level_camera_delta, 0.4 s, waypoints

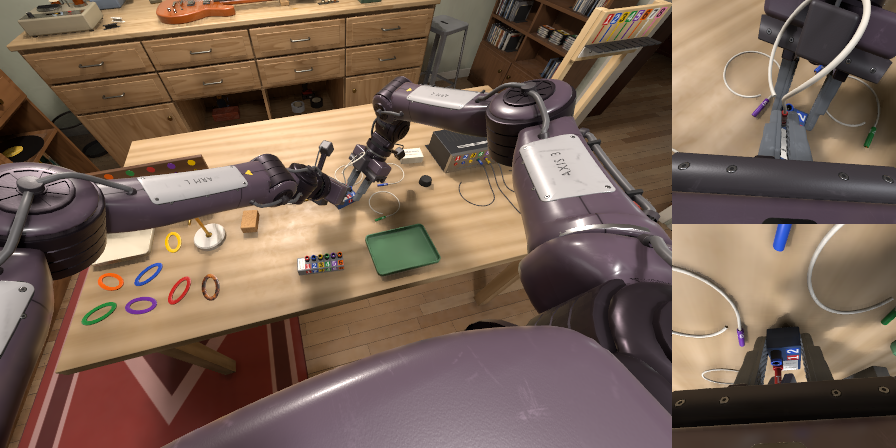R 37 557 515, -45 85 -28, 53 0 -85, 34. L 8 526 502, 46 67 58, 79 0 -62, 5. Camera 581, -2 81 59, 100 2 0

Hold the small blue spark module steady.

R501503499500500500518 L500500500500499500516
